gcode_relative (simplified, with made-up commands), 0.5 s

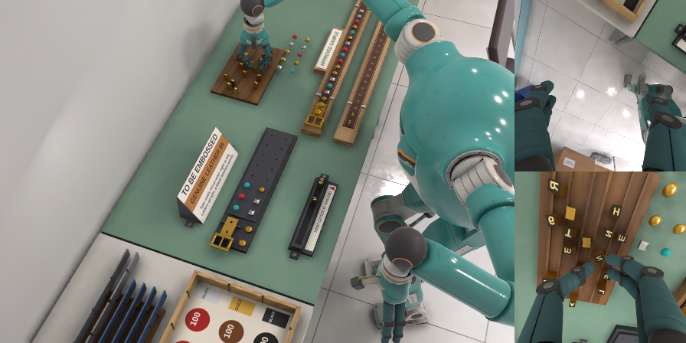R 513 -439 59, -4 -1 -100, -99 12 4, 17, tips 0 -17 145, 12 17 146, -12 17 147. L 330 479 235, 0 0 -100, 0 -100 0, 126, tips 0 75 145, 12 -74 147, -12 -74 147. Base. Camera 634 978 1394, -5 -60 -80, -100 9 0

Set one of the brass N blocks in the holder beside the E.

T1 G91 G1 X0.3 Y-2.3 Z-9.6 A0.1 B-0.1 C0.1 S17.3
